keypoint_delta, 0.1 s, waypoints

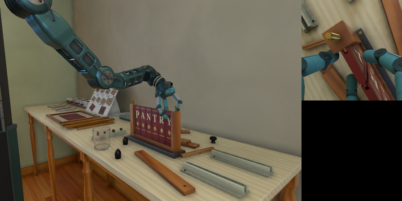R 86 188 927, 20 92 -33, -89 31 33, 41, tips 0 -31 153, 24 14 152, -24 14 152. Base. Camera 364, 0 13 99, 100 2 0

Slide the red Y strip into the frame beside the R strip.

R501457503529491487471511510t500480499i515509500m485509500 B500500500
